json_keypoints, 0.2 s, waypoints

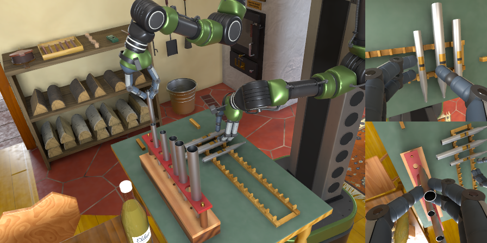R 626 21 307, -14 1 -99, -99 7 14, 4, tips 0 -11 144, 12 11 146, -12 9 146. L 409 75 120, 27 -24 -93, -7 -97 23, 26, tips 0 22 145, 12 -21 147, -12 -21 147. Base. Camera 781 863 767, -24 -79 -56, -93 35 -8
{"right": {"points": [643.3, 19.8, 426.0, 638.2, 19.9, 305.5, 614.7, 21.7, 308.9], "thumb": [0.0, -10.8, 144.4], "index": [11.5, 10.8, 146.1], "middle": [-11.5, 9.5, 146.2]}, "left": {"points": [376.4, 102.8, 232.5, 407.1, 52.2, 125.6, 410.2, 96.8, 115.2], "thumb": [0.0, 22.1, 145.4], "index": [11.5, -20.6, 146.6], "middle": [-11.5, -21.3, 146.7]}, "base": [0.0, 0.0, 0.000]}

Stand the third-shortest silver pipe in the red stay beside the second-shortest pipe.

{"right": {"points": [656.9, 21.1, 426.0, 650.2, 21.4, 305.8, 630.4, 22.9, 308.6], "thumb": [0.0, 4.3, 137.5], "index": [11.5, -1.1, 141.7], "middle": [-11.5, -3.0, 140.8]}, "left": {"points": [389.8, 83.6, 209.4, 400.8, 45.8, 93.8, 396.8, 90.7, 87.6], "thumb": [0.0, 21.8, 145.4], "index": [11.5, -20.3, 146.5], "middle": [-11.5, -21.8, 146.5]}, "base": [-0.2, 0.5, 0.000]}
